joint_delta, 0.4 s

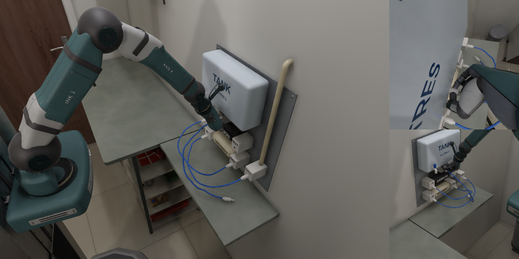R joints -14 36 105 11 120, 655 172 1128, 50 66 -56, 10 -69 -72, 2, tips 16 35 106, 18 58 109, 7 45 62. Torso joints 838. Camera 287 -561 1775, 26 71 -65, 94 -34 0

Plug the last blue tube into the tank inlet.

R499495508497499498t502511494i503486492m500500500
